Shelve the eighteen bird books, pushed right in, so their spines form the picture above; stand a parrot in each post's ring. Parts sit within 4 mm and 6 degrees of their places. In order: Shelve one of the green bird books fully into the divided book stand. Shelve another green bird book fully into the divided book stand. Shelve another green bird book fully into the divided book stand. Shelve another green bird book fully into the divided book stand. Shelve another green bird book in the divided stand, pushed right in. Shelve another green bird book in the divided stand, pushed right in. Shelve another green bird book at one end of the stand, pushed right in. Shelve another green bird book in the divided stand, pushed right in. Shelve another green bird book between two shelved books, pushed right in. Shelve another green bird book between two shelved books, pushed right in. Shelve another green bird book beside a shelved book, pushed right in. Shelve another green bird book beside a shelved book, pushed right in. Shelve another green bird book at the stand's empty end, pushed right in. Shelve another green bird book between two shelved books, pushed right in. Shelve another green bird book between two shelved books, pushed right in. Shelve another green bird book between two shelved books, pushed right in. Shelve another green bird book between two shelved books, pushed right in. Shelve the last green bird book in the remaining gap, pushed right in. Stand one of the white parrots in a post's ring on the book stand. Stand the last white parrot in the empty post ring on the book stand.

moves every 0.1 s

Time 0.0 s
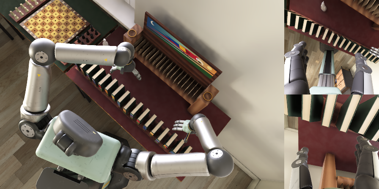C572 R585839302500600499408500538126t500425645i523574647m500574647r477574647e579708253 L494771369501600500593500463126t500576645i523426647m500426647r477426647e418688352

R499499499 L498499499
B499503498
B497510494
B493520488
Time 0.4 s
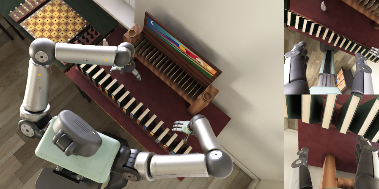C572 R584839301499600499408499539126t500425645i523574647m500574647r477574647e577709252 L493771369500600500592500462126t500576645i523426647m500426647r477426647e417688352

B490531482
B488540476
B486548471
B484554468
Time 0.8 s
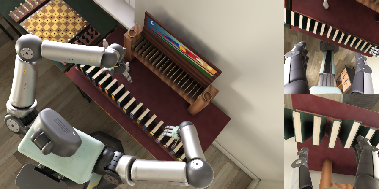C572 R566838292499600499411500546126t500425645i523574647m500574647r477574647e559708245 L481771366501600500589499455126t500576645i523426647m500426647r477426647e406688356

B482559465
B481562462
B481564461
B482562463
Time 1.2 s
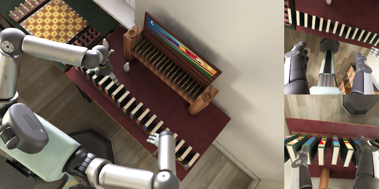C572 R541838280499600499417500556126t500425645i523574647m500574647r477574647e529708235 L465771364500600500583500445126t500576645i523426647m500426647r477426647e390688362

B482561464
R499499501 B483557466
B485552468
L501500499 B486546472
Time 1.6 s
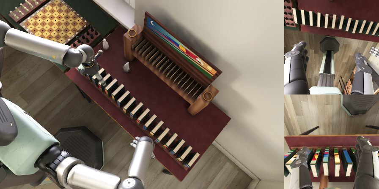C572 R517838274499600499423500564126t500425645i523574647m500574647r477574647e500709229 L450771365501600500577499436126t500576645i523426647m500426647r477426647e375688370

B488538477
B491529483
B494519488
B497509494
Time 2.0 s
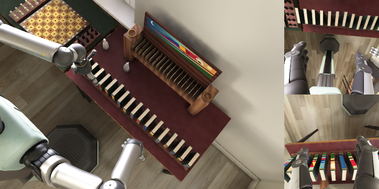C572 R505838271499600499427500568126t500425645i523574647m500574647r477574647e484709227 L443771366501600500574499433126t500576645i523426647m500426647r477426647e368688375

hold
hold
hold
hold
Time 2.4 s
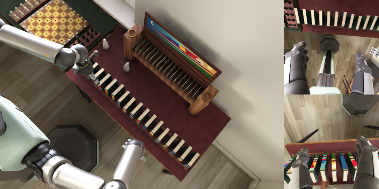C572 R507839271499600499427500568126t500425645i523574647m500574647r477574647e484709227 L444771365500600500574500433126t500576645i523426647m500426647r477426647e368688375

hold
hold
hold
hold
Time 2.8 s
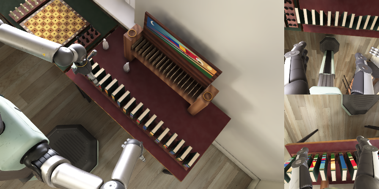C572 R506838271499600499427500568126t500425645i523574647m500574647r477574647e483708227 L443771366501600500574499433126t500576645i523426647m500426647r477426647e367688375

hold
R499499500
R499498503501502499500 L497499500
R500498508503505499500
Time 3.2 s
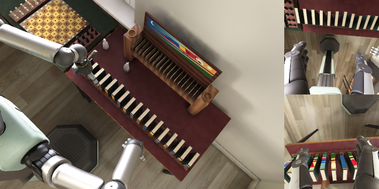C572 R507838272500600500428499569126t500425645i523574647m500574647r477574647e483709227 L443771365500600500574500433126t500576645i523426647m500426647r477426647e367688375

R503498513505507499500e503510491
R506498517507510499500e504516487
R509497520509514499500e503517484
R511495524511517499500e503521482
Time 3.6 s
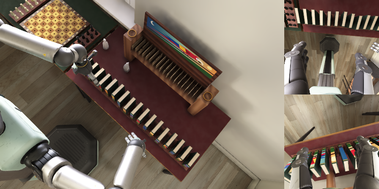C572 R510838280502599512441492581126t500425645i523574647m500574647r477574647e484714221 L443771365500600500574500433126t500576645i523426647m500426647r477426647e367688375

R512492527513519499500e502523480 L498499500
R515489529515522500500e501527479
R518486531516524501500e501531478
R520484530518526503500e500536478
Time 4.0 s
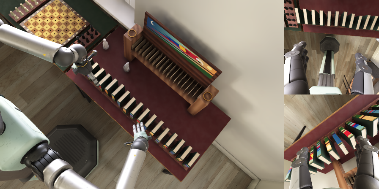C572 R518833294509594532472472592126t500425645i523574647m500574647r477574647e485726212 L443771365500600500574500433126t500576645i523426647m500426647r477426647e367688375

R523481528520529504500e498539477
R525478525521530506500e497543480
R527475521522531508500e495544482
R529474516523533510500e493546485
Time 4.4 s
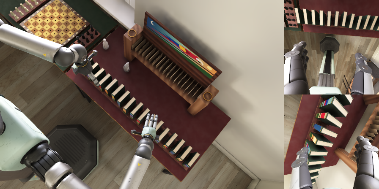C572 R531824305520582554519443580126t500425645i523574647m500574647r477574647e483744202 L443771365500600500574500433126t500576645i523426647m500426647r477426647e367688376

R530473511523533511500e492546487
R531475505524533513500e490547490
R530477499525531515500e489546494
R530480493525531517500e486547495
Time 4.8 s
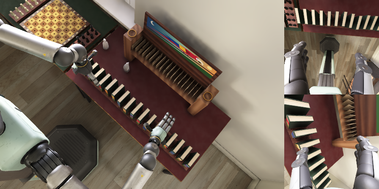C572 R545813307534566567563431536126t500425645i523574647m500574647r477574647e478765197 L443771365500600500574500433126t500576645i523426647m500426647r477426647e367688376

R528484488524530517500e486545499
R526487485524529518500e485544502
R524492483524527518500e485542505
R521496481523525518500e485539507
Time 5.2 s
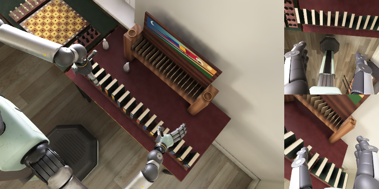C572 R558809301548552571584449480126t500425645i523574647m500574647r477574647e471785198 L443771365500600500574500433126t500576645i523426647m500426647r477426647e367688375

R518500480521522517500e485536509
R515503481519520516500e486532510
R511505482517518515500e487528510
R508506484515515513500e488523510
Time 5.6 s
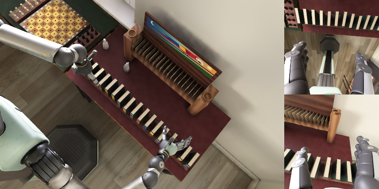C572 R564811292557545569581480445126t500425645i523574647m500574647r477574647e465799202 L443771365500600500574500433126t500576645i523426647m500426647r477426647e367688375

R506507486513512511500e490519509
R504506489510510508500e492515508
R503505492507507506500e495511506
R501502495505504504500
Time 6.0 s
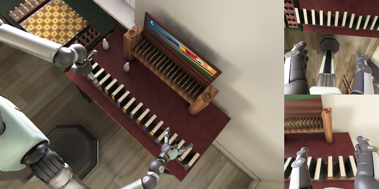C572 R567814288561543567575498434126t500425645i523574647m500574647r477574647e461806205 L443771365500600500574500433126t500576645i523426647m500426647r477426647e367688376

hold
R498499499501501500500
R498499500500501500500
hold
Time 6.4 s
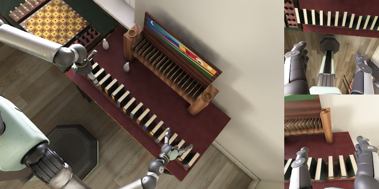C572 R567814288561542567574500432126t500425645i523574647m500574647r477574647e460807205 L443771365500600500574500433126t500576645i523426647m500426647r477426647e367688375

hold
hold
hold
R497497500
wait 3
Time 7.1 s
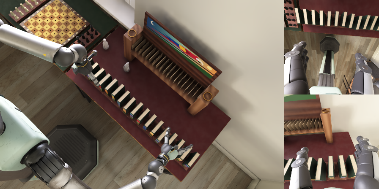C572 R567813288561542567574500432126t500425645i523574647m500574647r477574647e460807205 L443771365500600500574500433126t500576645i523426647m500426647r477426647e367688375

R502509487t500503500i500497500m500497500r500497500 L493498503
R505520474t500506500i500494500m500494500r500494500 L487497506
R507528466t500509500i500491500m500491500r500491500 L478495510
R509531463t500510500i500490500m500490500r500490500 L470493515
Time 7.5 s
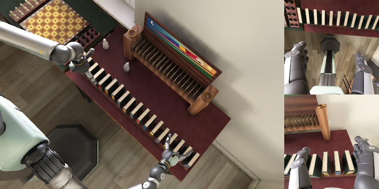C572 R569822278561542567574500432119t500431645i523567647m500567647r477567647e457808203 L439770368500600500574500433126t500576645i523426647m500426647r477426647e362687378

R509532462t500510500i500490500m500490500r500490500 L462491520
R509533461t500508499i500490499m500490499r500490499 L457491523
R510534460t500506499i500489499m500489499r500489499 L454490524
R510533460t500506500i500489500m500489500r500489500 L454490524
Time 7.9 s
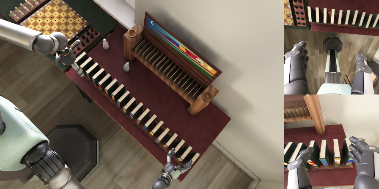C572 R574836261561542567574500433095t500441645i523554646m500554646r477554646e456807201 L421766378501600500574499433126t500576645i523426647m500426647r477426647e345686386

R510534459499500500500t500507500i500489500m500489500r500489500 L454490524
R510532462t500508499i500489500m500489500r500489500 L457490523e461498504
R511529471500500500500t500509500i500489500m500489500r500489500 L462491520e467498501
R511526480t500509500i500489500m500489500r500489500 L467493517e473500501
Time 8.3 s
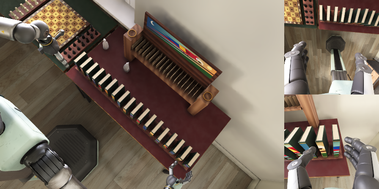C572 R579851245561542567574500433074t500449645i523541646m500541646r477541646e461803202 L403762388501600500574499433126t500576645i523426647m500426647r477426647e327685389

R508515491t500510500i500488500m500488500r500488500 L475495513e482501500
R504505499t500510500i500488500m500488500r500488500 L484497509
Rt500510500i500494500m500494500r500494500 L492498503
Rt500510500i500495500m500495500r500495500 L496499500
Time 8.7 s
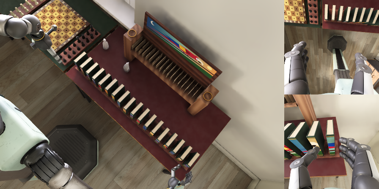C572 R581855243561542567574500433051t500459645i523528647m500528647r477528647e466801204 L396761392501600500574499433126t500576645i523426647m500426647r477426647e320686389

Rt500511500i500496500m500496500r500496500
R498499500t500512500
Rt500503499
Rt500511497i500493499m500494499r500494499
